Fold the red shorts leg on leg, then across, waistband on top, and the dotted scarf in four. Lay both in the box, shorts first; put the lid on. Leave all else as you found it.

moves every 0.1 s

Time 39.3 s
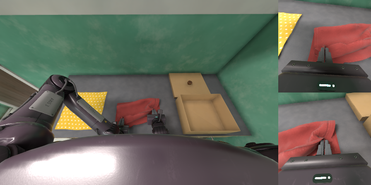C558 R529662310500562579600500500002e595613219 L474662293500562578600500500003e422578300 E500558

hold
R500495502499500500500 L500491507
R500491506498500500500 L500483514498500500500
R500490508498500500500 L500481517497500500500
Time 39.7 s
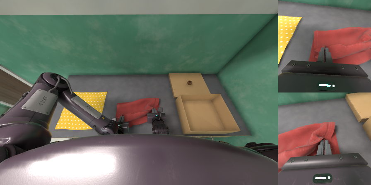C558 R529659312500563577600500500002e594613220 L474657298500564577600500500003e418574300 E500558

R500490508497500500500 L499481517498500500500
R500490508497500500500 L499481517498500500500
R500490508497500500500 L500482517497500500500
R500491508 L500482517497500500500
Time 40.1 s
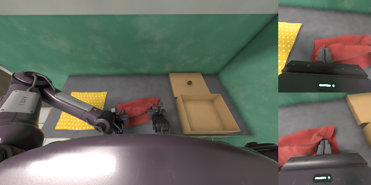C558 R529656315500566575600500500002e593615222 L474650304500567575600500501003e406568296 E500558

R500490509498500500500 L500482517498500500500
R500490508497500500500 L501482517498500500500
R500491508497500500500 L501482517498500500500
R501492508498500499500 L501484515498501499500
